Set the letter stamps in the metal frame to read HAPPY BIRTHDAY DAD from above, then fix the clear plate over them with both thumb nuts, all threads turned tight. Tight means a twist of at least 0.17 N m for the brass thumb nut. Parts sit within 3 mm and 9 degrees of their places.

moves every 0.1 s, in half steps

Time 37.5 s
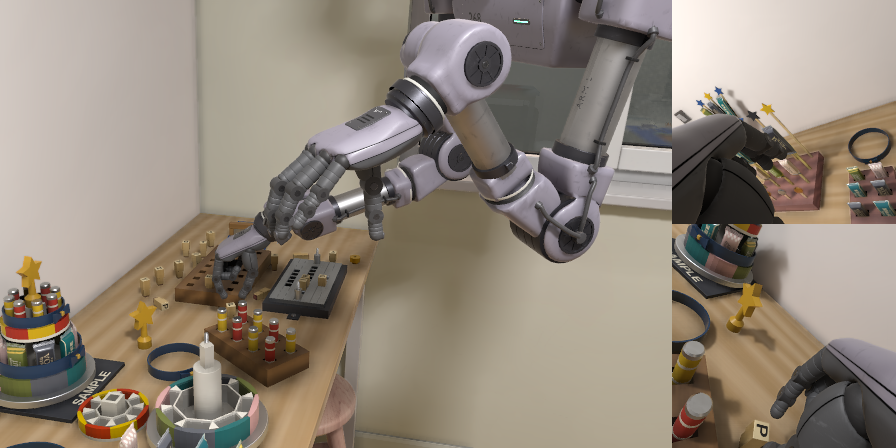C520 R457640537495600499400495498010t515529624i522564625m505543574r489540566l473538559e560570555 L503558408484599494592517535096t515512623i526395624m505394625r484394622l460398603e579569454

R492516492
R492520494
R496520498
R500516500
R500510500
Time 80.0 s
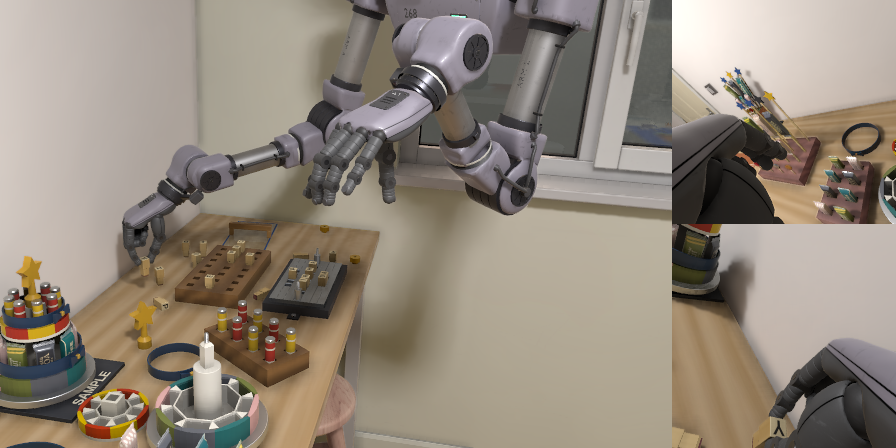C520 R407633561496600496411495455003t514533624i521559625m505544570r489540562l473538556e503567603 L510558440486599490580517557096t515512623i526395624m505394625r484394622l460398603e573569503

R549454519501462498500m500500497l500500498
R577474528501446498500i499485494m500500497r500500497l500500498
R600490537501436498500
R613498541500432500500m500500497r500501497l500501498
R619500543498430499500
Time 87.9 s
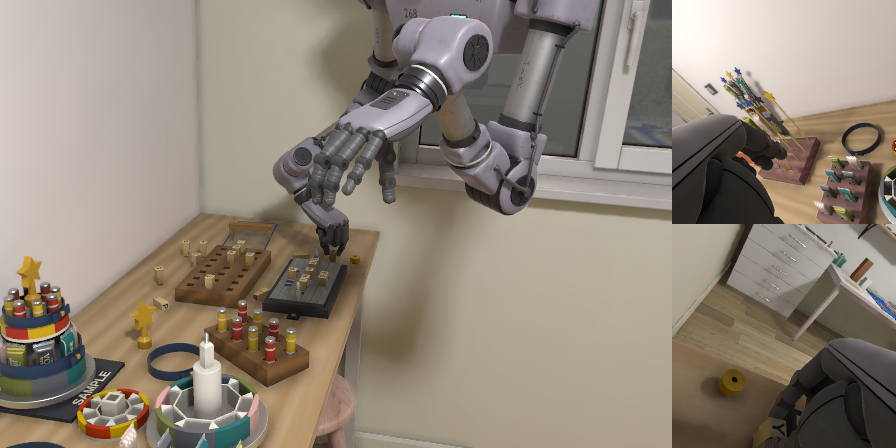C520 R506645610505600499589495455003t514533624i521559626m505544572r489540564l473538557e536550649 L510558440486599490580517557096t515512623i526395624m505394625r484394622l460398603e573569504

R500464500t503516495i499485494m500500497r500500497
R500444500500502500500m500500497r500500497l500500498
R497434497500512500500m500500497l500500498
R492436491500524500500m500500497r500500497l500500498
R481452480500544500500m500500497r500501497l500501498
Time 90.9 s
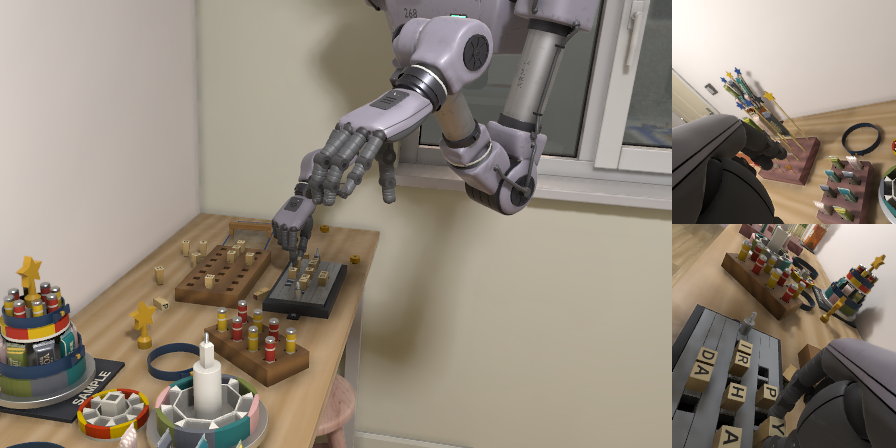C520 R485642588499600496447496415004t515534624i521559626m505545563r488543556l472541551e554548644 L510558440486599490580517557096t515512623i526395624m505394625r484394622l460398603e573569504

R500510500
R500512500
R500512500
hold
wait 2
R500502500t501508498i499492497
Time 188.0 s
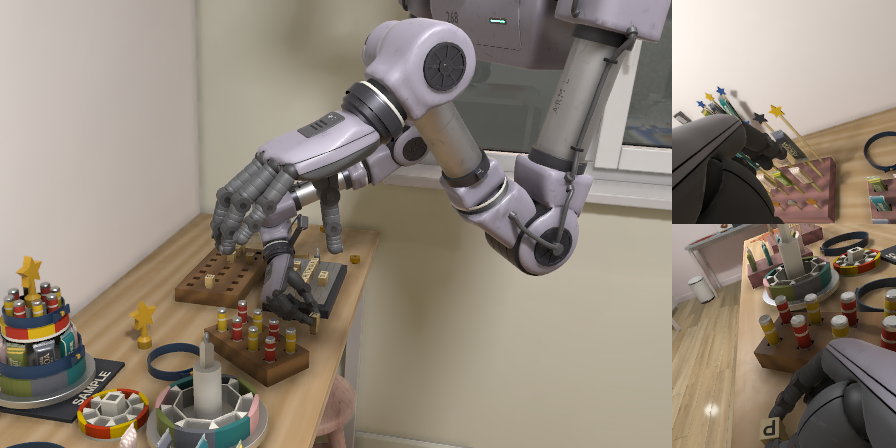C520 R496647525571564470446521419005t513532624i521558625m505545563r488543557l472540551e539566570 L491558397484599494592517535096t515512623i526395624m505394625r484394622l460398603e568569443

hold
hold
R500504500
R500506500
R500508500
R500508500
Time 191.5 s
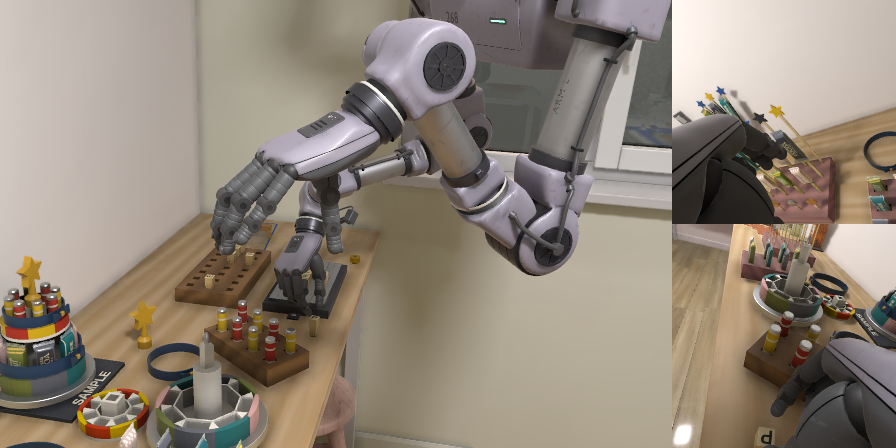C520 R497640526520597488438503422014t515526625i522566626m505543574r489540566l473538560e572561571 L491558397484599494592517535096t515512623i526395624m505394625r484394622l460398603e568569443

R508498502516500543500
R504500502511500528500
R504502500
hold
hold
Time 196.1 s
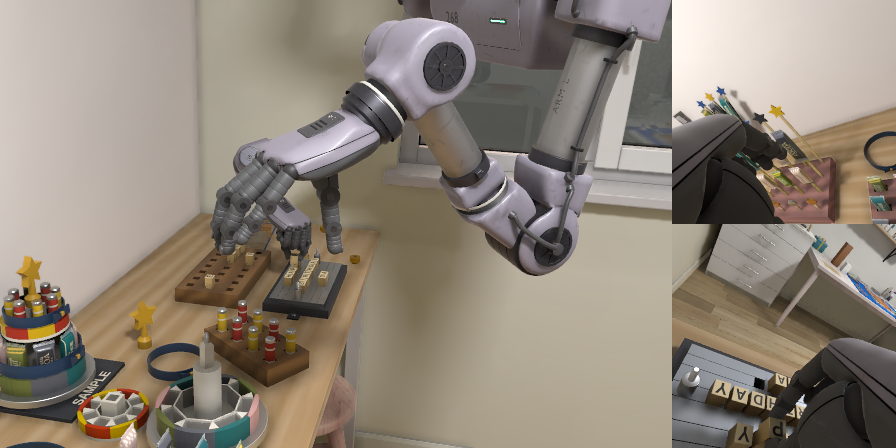C520 R484638582504600499587496450004t514533624i521558626m505545563r488542556l472540551e530554593 L491558397484599494592517535096t515512623i526395624m505394625r484394622l460398603e568569443

Rt505514495i499485494
hold
R502504500500504502500
R502508500498506502500
R502510500498504502500
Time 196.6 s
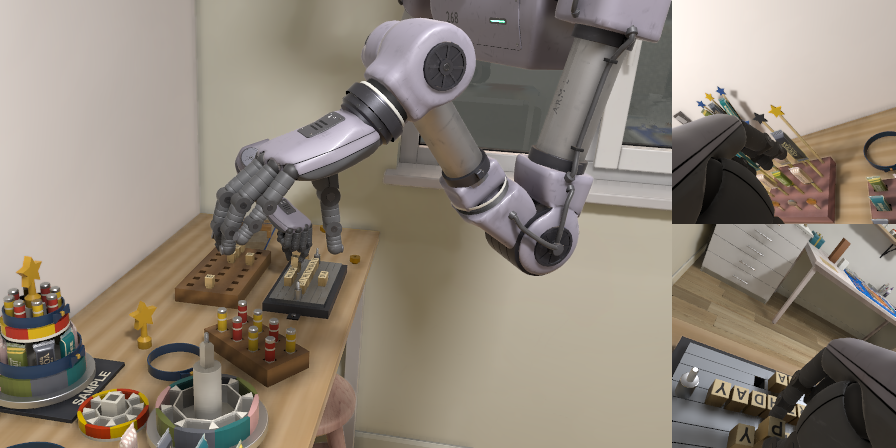C520 R485639582503600498585497448004t516533624i521558626m505545563r488542556l472540551e531554594 L492558397484599494592517535096t515512623i526395624m505394625r484394622l460398603e568569443

R498512500500502502500
R500512500
R500512500
R500512500t502514496
R500512500
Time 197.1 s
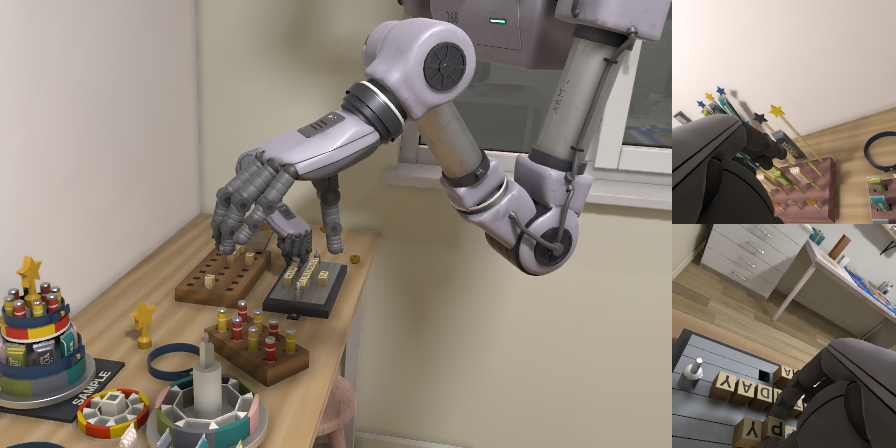C520 R485643582502600498585497447004t515533624i521558626m505545563r488542556l472540551e530555591 L491558397484599494592517535096t515512623i526395624m505394625r484394622l460398603e568569443

R500510500
R500510500
hold
R500502500
hold
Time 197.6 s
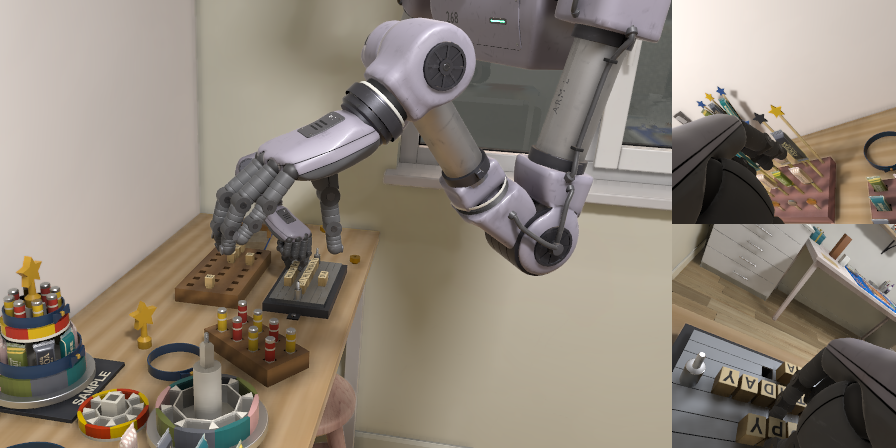C520 R485644582502600498585497447004t515533624i521558626m505545563r488542556l472540551e529556590 L491558397484599494592517535096t515512623i526395624m505394625r484394622l460398603e568569443

hold
R500502500t502511497i499489496
Rt501504499i500496499
Rt500499500i500501500
R500498500
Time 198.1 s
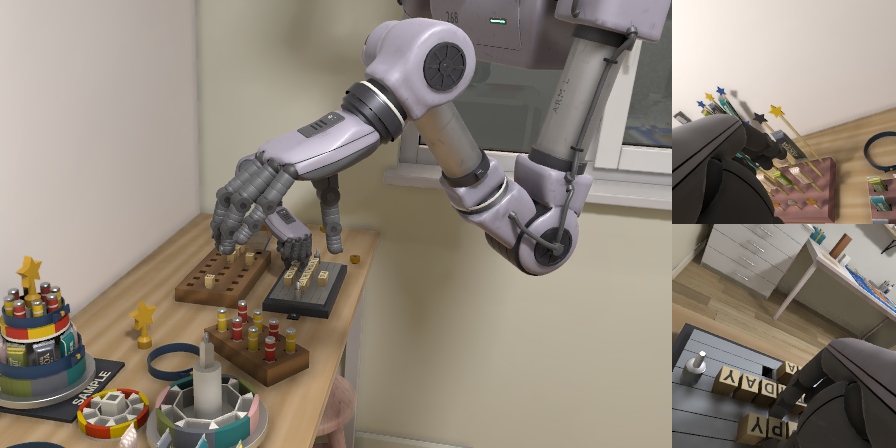C520 R485644582502600498585497447006t515531624i522560626m505545563r488542556l472540551e529556590 L491558397484599494592517535096t515512623i526395624m505394625r484394622l460398603e568569443

R500492500t500499500i500501500
R500484500t500499500
R498464500504506494500t500497500i500503500
R498444502509514486500
R496436504513532480500m500500501r500500501l500500501
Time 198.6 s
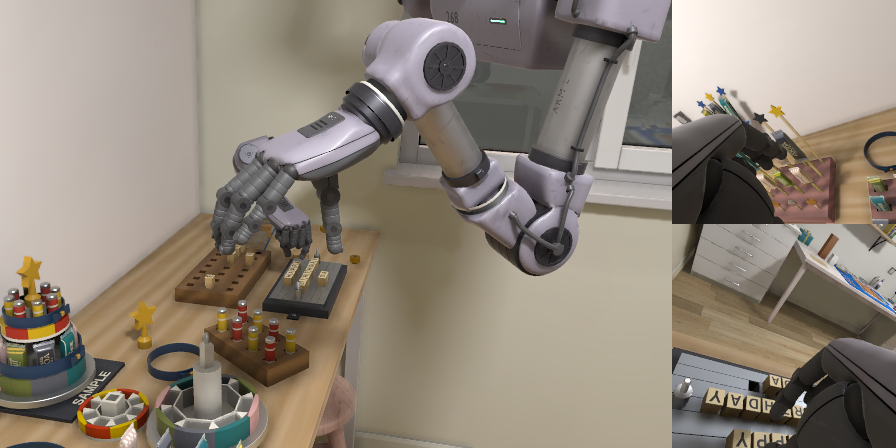C520 R485635583508600502580495441011t515528624i522563626m505545563r488542556l472540551e530553594 L491558397484599494592517535096t515512623i526395624m505394625r484394622l460398603e568569443

R498440508517554479500t501500500i500502500m500499505r500499505l500499504
R497458516523576479500m500500506l501498506
R497480524529590483500t500501500m500500506r500499505l501498506
R497494526528594491500m500500506r500499505l500499504
R499498528528592499500m500499505r500499505l500500503
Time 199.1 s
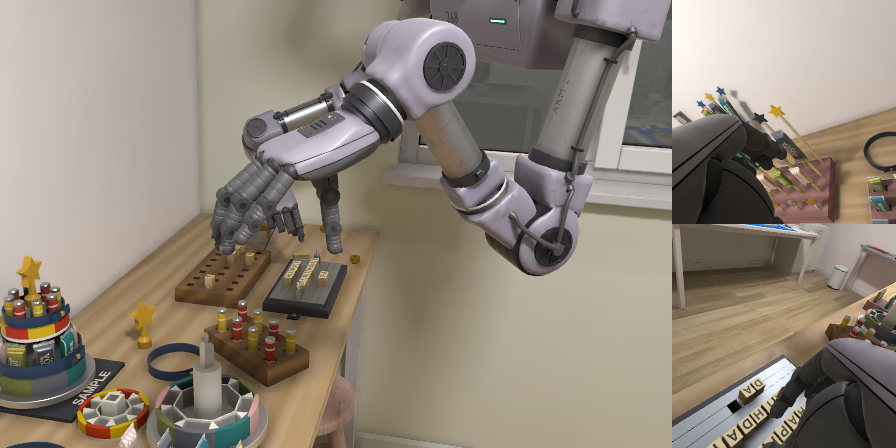C520 R485627588528595512517507402011t515529624i522564626m505544572r489541563l473538558e531540610 L491558397484599494592517535096t515512623i526395624m505394625r484394622l460398603e568569443

R501500530526588505500l500500502
R501502530526584511500
R501502532525582515500m500500501
R501502530523580515500
R501500528524574513500
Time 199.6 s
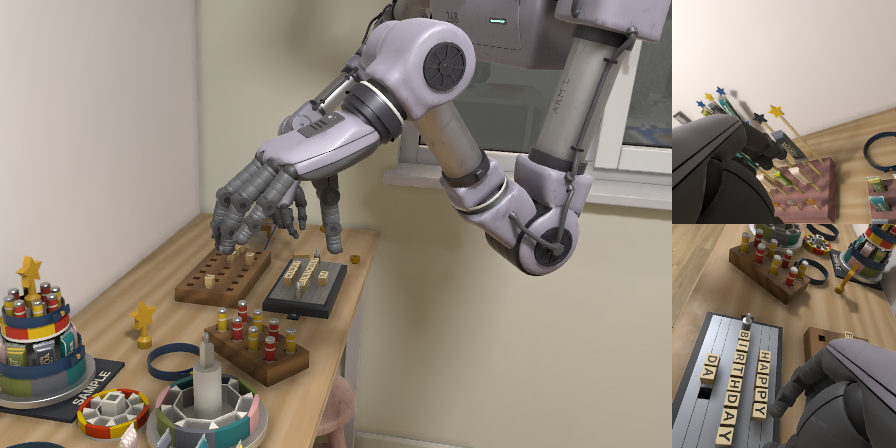C520 R485627597529595512443528423010t515529624i522564626m505543574r489540566l473538559e537517624 L491558397484599494592517535096t515512623i526395624m505394625r484394622l460398603e568569443

R499500522520566513500
R499500520518562513500
R501500520520564513500
R501502522522564513500
R501502526524570513500
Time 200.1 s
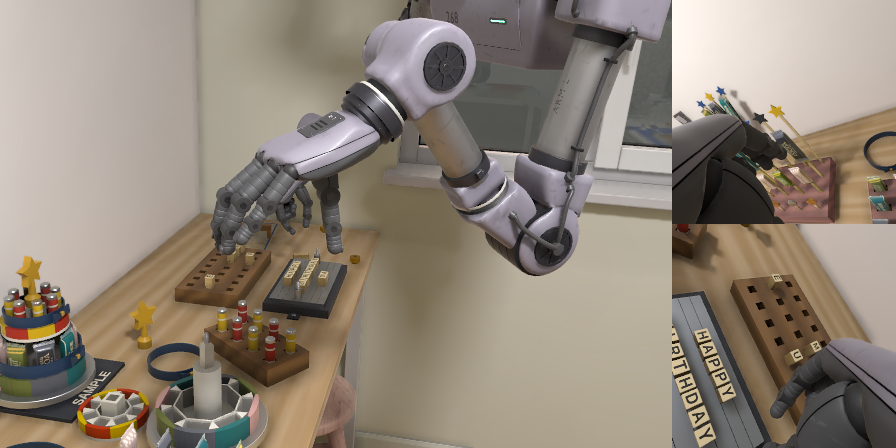C520 R485627602528595512408530475010t515529624i522564626m505543574r489540566l473538559e549517624 L491558397484599494592517535096t515512623i526395624m505394625r484394622l460398603e568569443

R501502530525578515500
R501500530527582515500
R501500530527582515500
R499500530527580515500
R501502530530580513500
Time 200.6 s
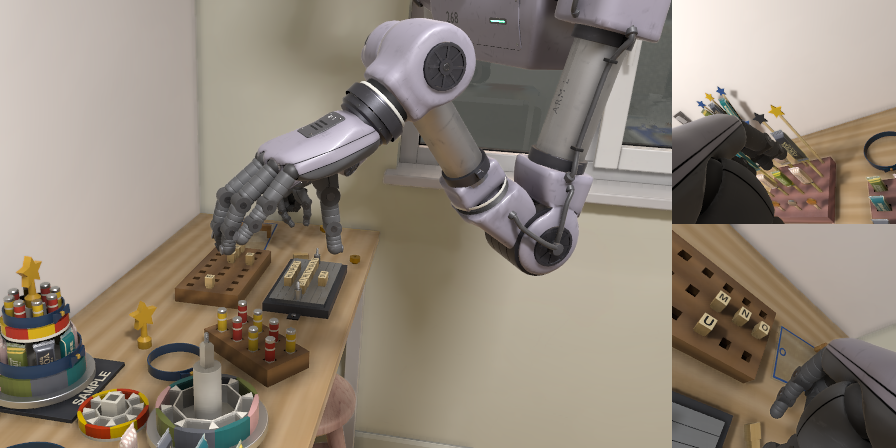C520 R485627610526596515416515552010t515529624i522564626m505543574r489540566l473538559e560532614 L492558397484599494592517535096t515512623i526395624m505394625r484394622l460398603e568569443

R501502530528580511500
R501502528528580513500
R501504530523578517500
R503514526517576523500
R505534524511570526500
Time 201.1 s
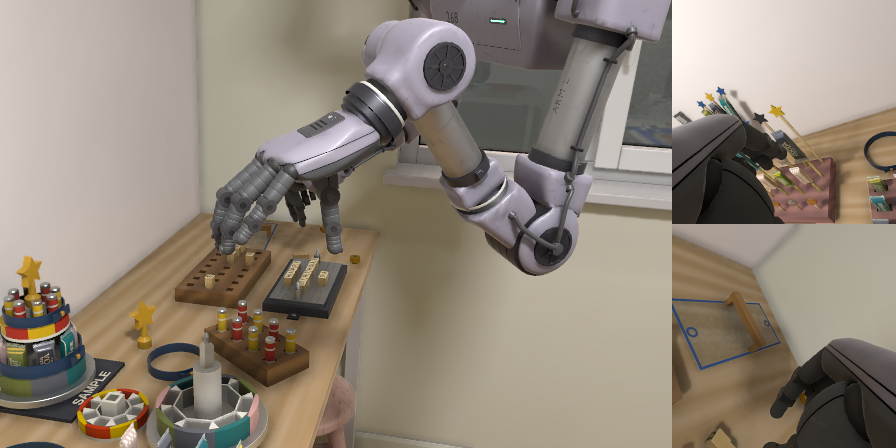C520 R485629618520597515473491596010t515529624i522564626m505543574r489540566l473538559e557549600 L491558397484599494592517535096t515512623i526395624m505394625r484394622l460398603e568569443

R505554516505560530500
R506562510497542530500
R504562506491524528500
R504546502491508520500
R502526500493500514500
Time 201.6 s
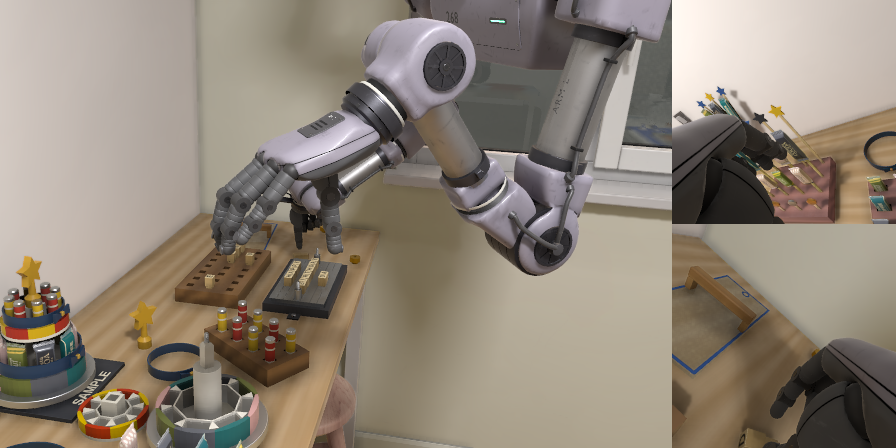C520 R486644619501600506502494600010t515529624i522564626m505543574r489540566l473538559e555555592 L491558397484599494592517535096t515512623i526395624m505394625r484394622l460398603e568569443

R502508500496498508500
hold
R500500500
hold
Rt500499500i500501500
R498508502500504500500t500498500
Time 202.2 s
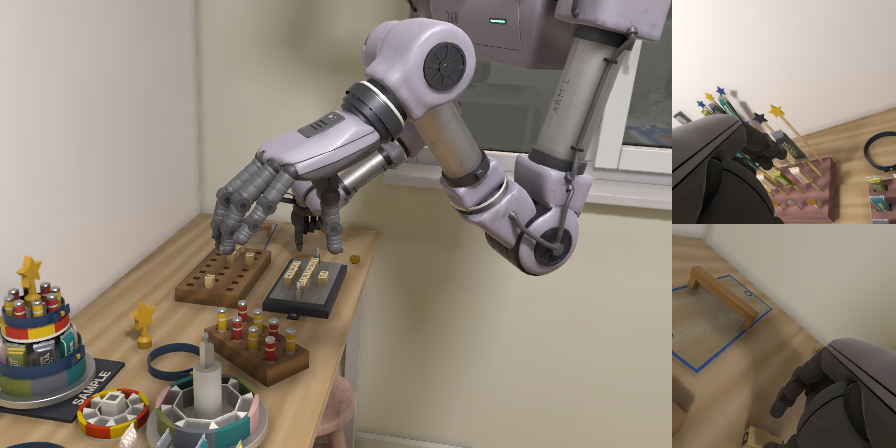C520 R486645620498600505502495600011t515529624i522565626m505543574r489540566l473538559e556554593 L491558397484599494592517535096t515512623i526395624m505394625r484394622l460398603e568569443

R498520502500508500500
R496526500500508500500
R498528498
R500522500500502500500
R502516500
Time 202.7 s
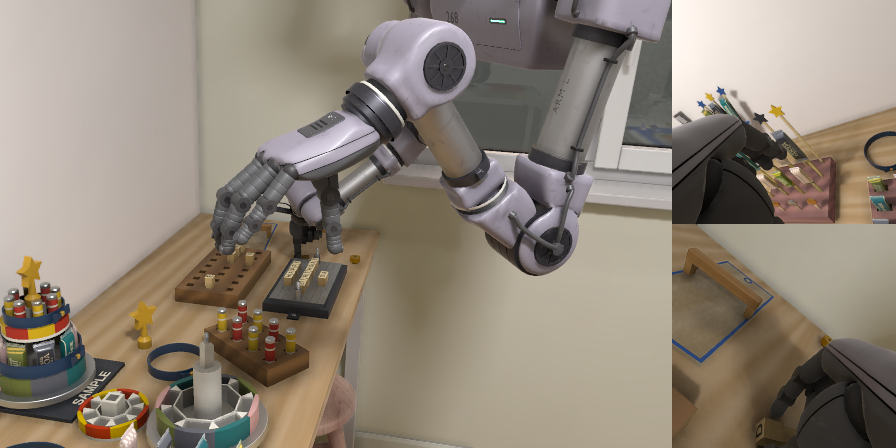C520 R485651620499600505507495600013t515527624i522565626m505543574r489540566l473538559e552558588 L491558397484599494592517535096t515512623i526395624m505394625r484394622l460398603e568569443

R500508500
hold
hold
R500502500t501502500i500497500
R500504500t500505500i499494500
R500504500i499494500
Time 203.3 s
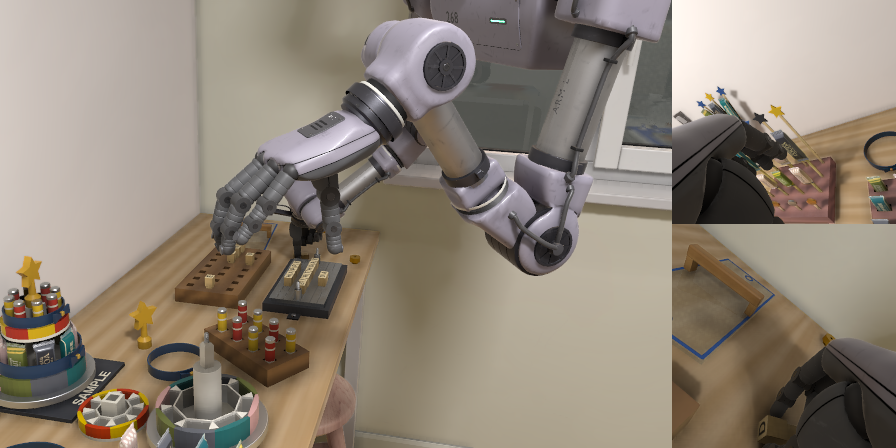C520 R485652620499600505507495600010t515529624i522563626m505543574r489540566l473538559e551559587 L491558397484599494592517535096t515512623i526395624m505394625r484394622l460398603e568569443

Rt500504500i499493499
Rt500504500i499493499
R500500500t501503499i500495498
R500492500t501510497i499490496m500500497r500500498l500500498
R500476500t502517494i499484493r500500497
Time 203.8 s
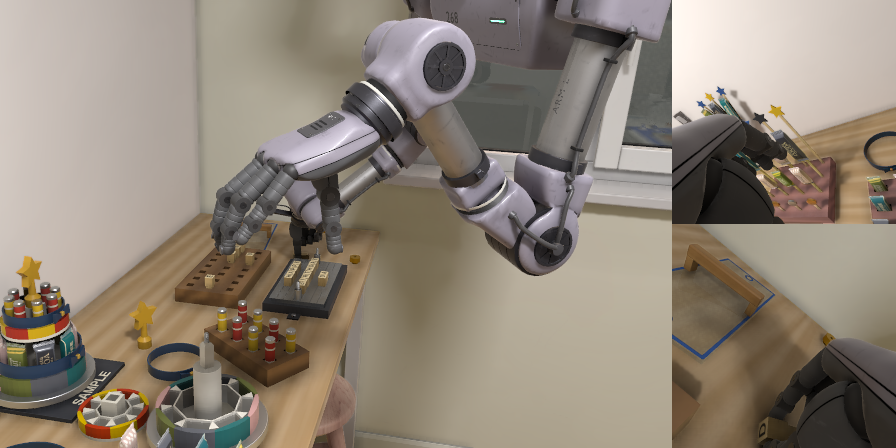C520 R485652620499600505507495600005t515531624i521558625m505543574r489540565l473538559e552558587 L491558397484599494592517535096t515512623i526395624m505394625r484394622l460398603e568569443

R500442502t502518494m500500497l500500497
R500412502i499484493m500500497r500500497
R500398498500498500500t504516495m500500497r500500497l500500498
R500402490500492500500i499483493m500500497l500500498
R503430474500476498500m500500497r500500497l500500498
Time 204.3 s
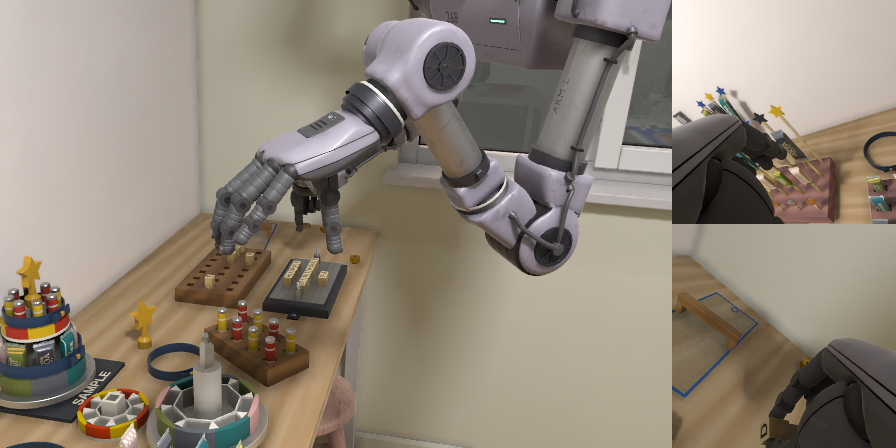C520 R485630619498600505504495600003t513532624i521557625m505543569r489540561l473538555e558546603 L491558397484599494592517535096t515512623i526395624m505394625r484394622l460398603e568569443

R506464456500458498500
R506488440500444500500m500500497r500501497l500501498
R507496434500436500500
R507500430498432500500m500500497r500501498l500501498
R507502430498430500500
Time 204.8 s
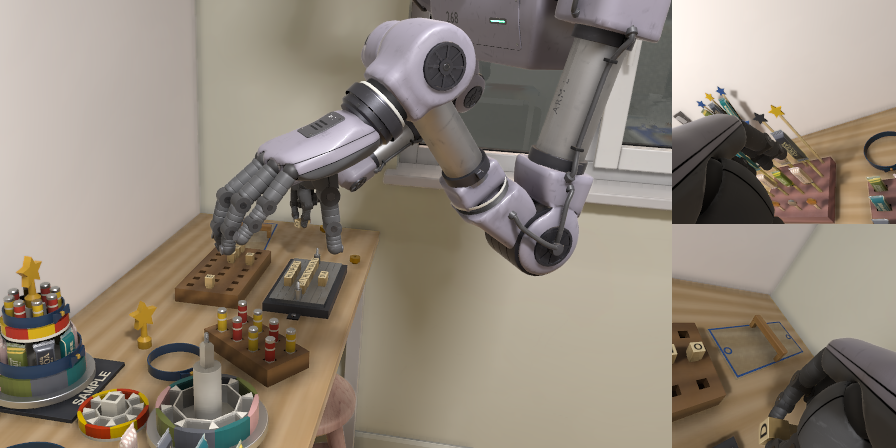C520 R487625603497600504454495588003t513532624i521557625m505543565r488541557l473539553e571543602 L491558397484599494592517535096t515512623i526395624m505394625r484394622l460398603e568569443

R507502430500430500500
R507500428500430500500t505517495m500501499r500501499l500501499
R507500428498430500500
R507502428498428500500
R507502428498430500500
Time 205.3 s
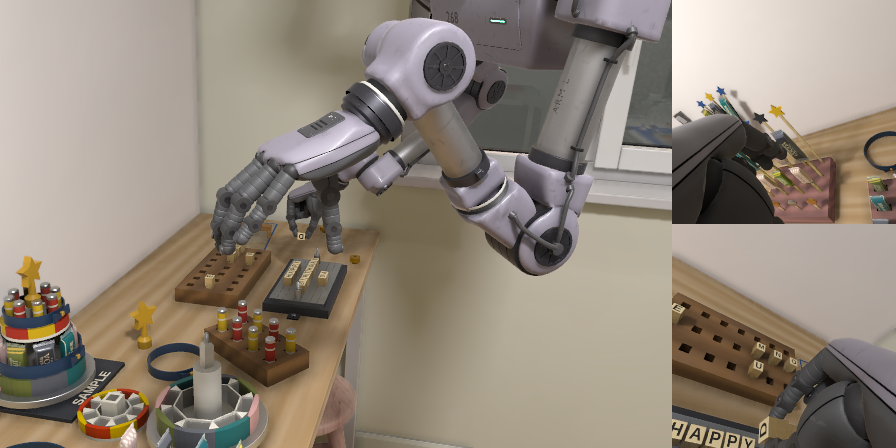C520 R488625584496600502409495541004t514532624i521558625m505544563r488543556l472540551e581540598 L491558397484599494592517535096t515512623i526395624m505394625r484394622l460398603e568569443

R507500426498430500500
R507500426498430500500
R505502430496430500500
R503500430498432500500
R505500432498434500500
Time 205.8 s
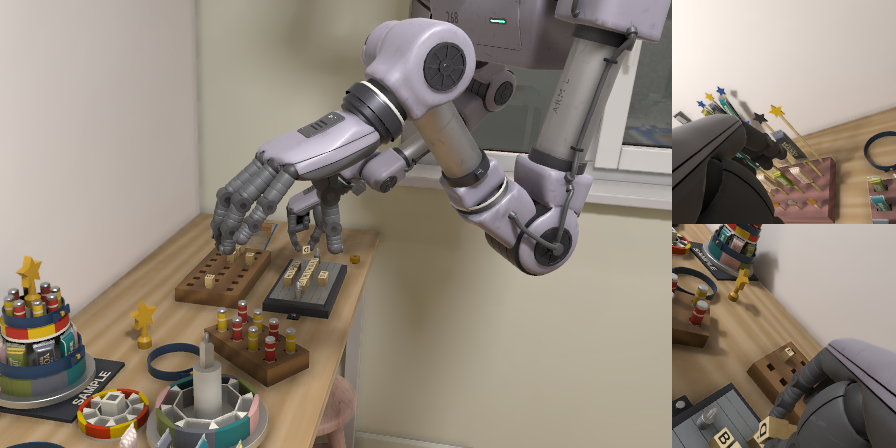C520 R490625565496600499403495478004t514532624i521558625m505544563r488543556l472540551e584541594 L491558397484599494592517535096t515512623i526395624m505394625r484394622l460398603e568569443

R505502428498432498500
R505500426498430498500
R505500424498430498500
R507500424498428498500
R505498424498428498500
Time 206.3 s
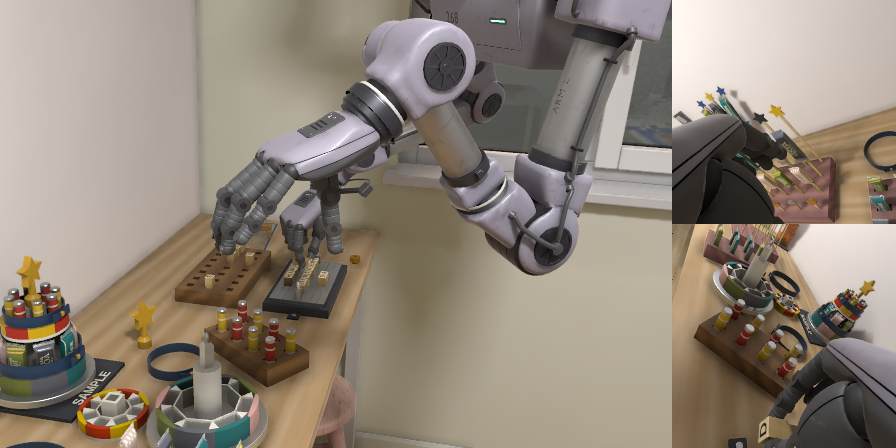C520 R492625545498600497436496424004t514532624i521558625m505544563r488543556l472540551e577547592 L491558397484599494592517535096t515512623i526395624m505394625r484394622l460398603e568569443

R507500426498430498500
R507508426498432498500
R505520432498436498500
R504550448498452498500
R501582468498470498500
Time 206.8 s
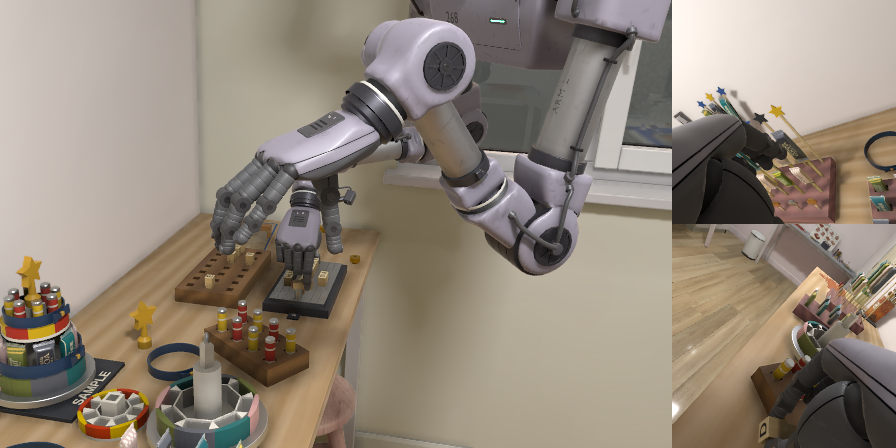C520 R493631527500600496488496401004t514532624i521558625m505544563r488543556l472540551e567560576 L491558397484599494592517535096t515512623i526395624m505394625r484394622l460398603e568569443

R503596486
R500594494500496500500
R502568500
R500538500
R498514502500500500500
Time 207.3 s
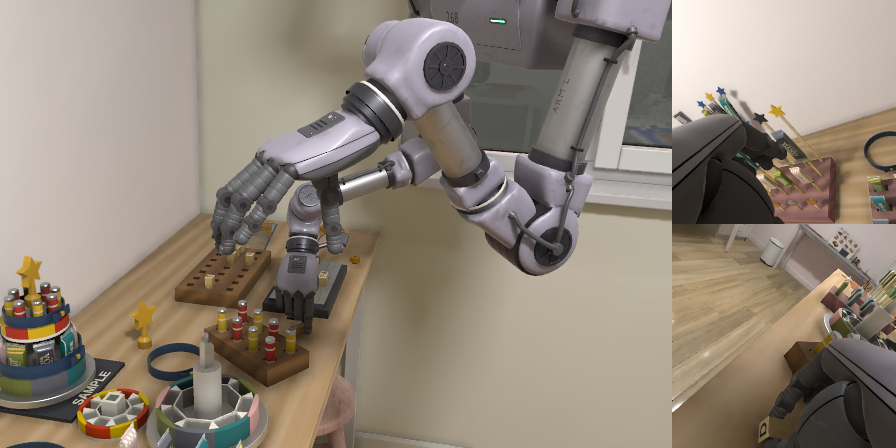C520 R494651525501600495494495400004t514532624i521558625m505544563r488543556l472540551e560565567 L491558397484599494592517535096t515512623i526395624m505394625r484394622l460398603e568569443

hold
hold
hold
R500502500
R500506500
R500508500
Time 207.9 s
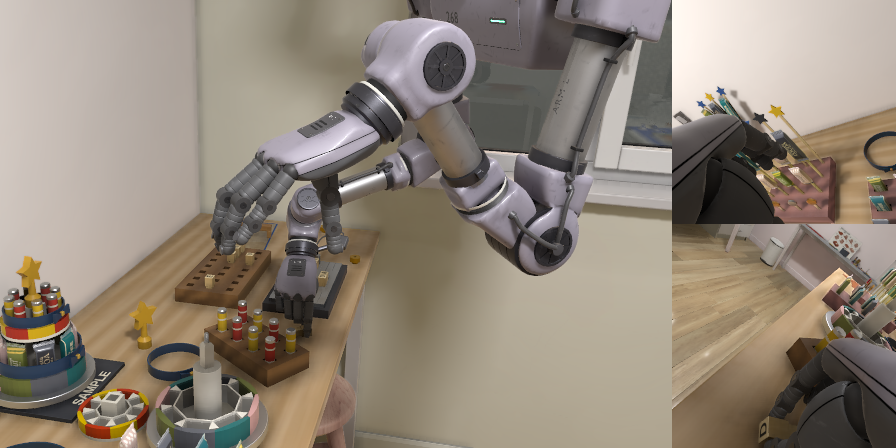C520 R494653525501600495494495400004t514532624i521558625m505544563r488543556l472540551e560566566 L491558397484599494592517535096t515512623i526395624m505394625r484394622l460398603e568569443

R500508500
R500500500
hold
hold
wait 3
Rt504514495i499486494m500501500
